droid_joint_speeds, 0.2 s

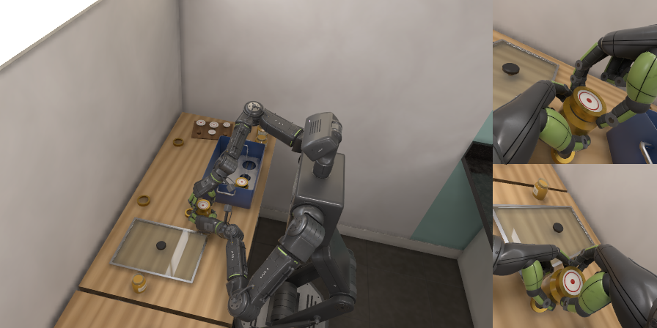R joints 99 25 -105 112 58 -58 67, 457 13 135, 0 -1 -100, 85 53 -1, 51, tips 15 14 124, 24 80 126, 6 80 126, -10 42 56, -22 41 51. L joints 36 42 -72 122 -14 -48 142, 456 11 84, 32 -84 -44, -93 -36 1, 60, tips 15 -9 124, 23 -84 126, 6 -85 125, -10 -43 56, -22 -41 51. Torso joints 463. Base. Camera 166 1019 1348, 9 -73 -68, -97 -21 9

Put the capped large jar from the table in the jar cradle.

[-0.11, -0.53, 0.16, -0.06, -0.20, -1.46, 1.93, 0.62, 0.000, 0.000, 0.000, 0.000, 0.000, 0.000, 0.000, 0.000, 0.000, 0.000, 0.000, 0.000, 0.000, 0.000, 0.000, 0.00, 0.00, 0.00, 0.00, 0.00, 0.00, 0.00, 0.53, 0.000, 0.000, 0.000, 0.000, 0.000, 0.000, 0.000, 0.000, 0.000, 0.000, 0.000, 0.000, 0.000, 0.000, 0.000, 0.000, 0.000, 0.000, 0.00]
